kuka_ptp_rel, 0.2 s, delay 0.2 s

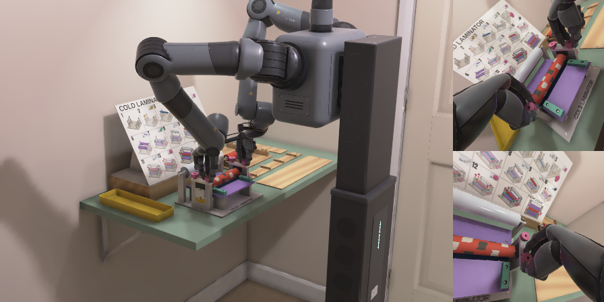R joints 111 21 -135 119 -125 60 -17, 386 -121 121, -1 0 -100, 88 -47 -1, 15, tips 16 31 123, 25 64 124, 6 62 124, -14 42 56. L joints 84 60 -136 130 -10 -46 117, 388 88 122, -1 0 -100, -88 47 1, 15, tips 18 -30 123, 25 -62 124, 6 -62 123, -14 -43 56. Torso joints 760. Base. Camera -741 1518 799, 57 -77 -31, -80 -59 0

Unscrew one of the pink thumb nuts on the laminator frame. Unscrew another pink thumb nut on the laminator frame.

R: PTP_REL {A1 -0.07, A2 -0.15, A3 0.28, A4 -0.27, A5 0.96, A6 0.62, A7 0.12}
R: GRIP(2.8)
R: SET_thumb({thumb_x -3.0, thumb_y -21.5, thumb_z 8.0})
R: SET_index({index_x 1.0, index_y 11.6, index_z 3.6})
R: SET_middle({middle_x 0.0, middle_y 8.5, middle_z 3.5})
L: PTP_REL {A1 -1.78, A2 1.30, A3 1.44, A4 0.00, A5 -0.60, A6 0.64, A7 -2.85}
L: GRIP(3.0)
L: SET_thumb({thumb_x -2.5, thumb_y 19.6, thumb_z 6.6})
L: SET_index({index_x 1.1, index_y -9.9, index_z 3.3})
L: SET_middle({middle_x 0.0, middle_y -6.6, middle_z 2.7})
SET_torso({t1 1.4})
